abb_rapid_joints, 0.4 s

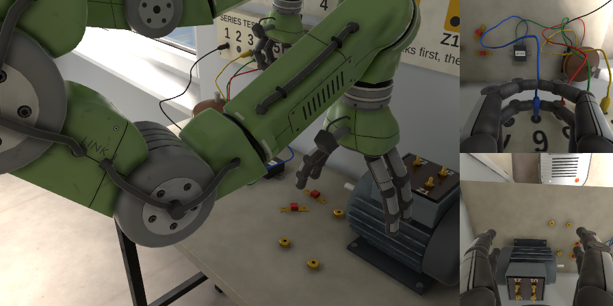R joints 13 -36 66 89 105 165 2, 376 -264 207, 0 0 -100, 0 100 0, 126, tips 18 -74 147, 18 74 147, -18 74 147, -18 -74 147. L joints -15 33 32 41 118 138 47, 627 88 229, 0 16 -99, 6 99 16, 0, tips 18 7 130, 18 -4 130, -18 -11 129, -18 12 129. Torso joints 804. Base. Camera -78 -494 577, 59 62 -52, 71 -70 -3
T_ROB_R: MoveAbsJ [12.7,-36.5,66.1,88.7,104.8,165.0,2.1], vmax, fine, tool0;
T_ROB_R: g_MoveTo 126.1;
T_ROB_R: Set_thumb [18.4,-73.8,146.7];
T_ROB_R: Set_index [18.4,73.7,146.7];
T_ROB_R: Set_middle [-18.4,73.7,146.7];
T_ROB_R: Set_ring [-18.4,-73.7,146.7];
T_ROB_L: MoveAbsJ [-15.3,33.2,31.6,41.1,118.4,137.7,46.9], vmax, fine, tool0;
T_ROB_L: g_MoveTo 0.0;
T_ROB_L: Set_thumb [17.9,7.0,129.9];
T_ROB_L: Set_index [18.4,-4.3,129.8];
T_ROB_L: Set_middle [-18.4,-10.9,128.7];
T_ROB_L: Set_ring [-18.4,11.6,128.8];
Set_torso [803.6];
Set_base [0.0,0.0,0.0];

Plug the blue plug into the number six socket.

T_ROB_R: MoveAbsJ [12.6,-36.2,66.1,88.4,104.8,165.0,2.1], vmax, fine, tool0;
T_ROB_L: MoveAbsJ [-15.2,34.9,29.9,40.5,119.4,136.3,47.9], vmax, fine, tool0;
T_ROB_L: Set_thumb [18.0,-5.0,121.6];
T_ROB_L: Set_index [18.4,14.3,116.5];
T_ROB_L: Set_middle [-18.4,6.8,117.9];
T_ROB_L: Set_ring [-18.4,-6.3,117.9];
